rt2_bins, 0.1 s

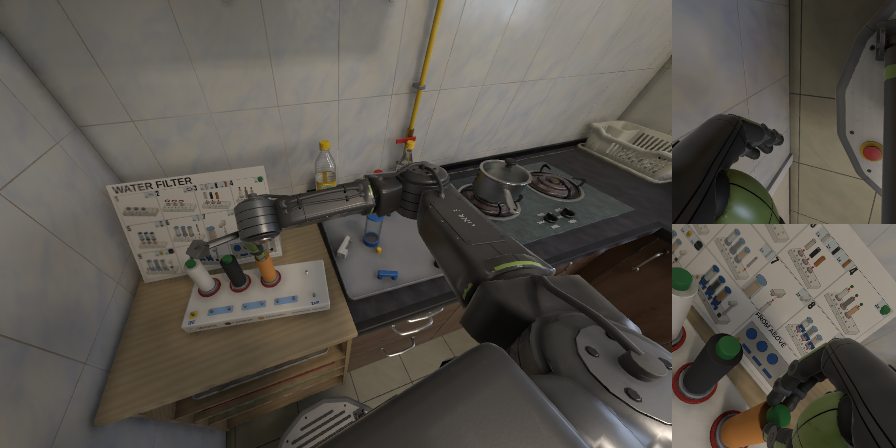R 493 -4 994, 2 -2 -100, 99 14 1, 15, tips 15 30 124, 24 58 126, 6 62 126, -10 43 56, -22 42 51. L 28 257 487, -76 -24 -61, -39 -59 71, 96, tips 15 12 123, 21 -106 124, 4 -106 125, -13 -107 122, -28 -104 102. Base. Head -25 45. Camera 96 -33 1444, 64 -30 -71, -42 -91 0

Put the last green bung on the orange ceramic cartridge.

0 128 128 130 128 128 128 193 128 126 128 128 130 128 128 130 128 128 128 128 128 128 128 128 128 128 128 128 128 0 128 128 128 128 128 128 128 128 128 128 128 128 128 128 128 128 128 128 128 128
